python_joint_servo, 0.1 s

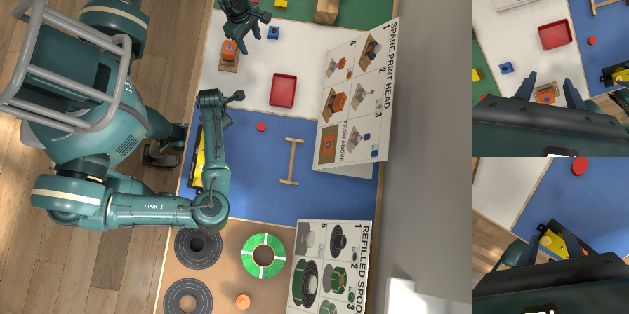R joints 87 -3 -103 100 82 -76 -125, 312 107 92, 4 5 -100, 77 -64 0, 48. L joints 75 92 -78 129 -95 67 9, 376 341 176, 31 -16 -94, -49 -87 -1, 54. Torso joints 372. Base. Camera 424 -274 1368, -3 22 -98, 99 16 1
right.servo_j([1.523, -0.061, -1.801, 1.749, 1.431, -1.320, -2.187])
right.gripper.move(0.048)
left.servo_j([1.301, 1.599, -1.357, 2.244, -1.659, 1.173, 0.151])
left.gripper.move(0.054)
torso.move(0.372)
base.move(0.000, 0.000, 0.000)

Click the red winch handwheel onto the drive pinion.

right.servo_j([1.515, -0.030, -1.799, 1.654, 1.379, -1.235, -2.319])
left.servo_j([1.303, 1.598, -1.356, 2.245, -1.657, 1.176, 0.152])
